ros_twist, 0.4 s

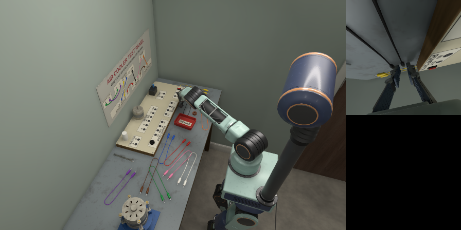R 479 -653 28, 4 -78 -62, 100 6 -1, 22. Base. Camera 130 694 1245, 24 -65 -72, -95 -32 -2

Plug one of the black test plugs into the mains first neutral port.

twist: {linear: {x: 0.000, y: -0.001, z: -0.010}, angular: {x: 0.00, y: 0.00, z: 0.00}}
gripper: {position: 0.022}
cmd_vel: {linear: {x: 0.000, y: 0.000}, angular: {z: 0.000}}
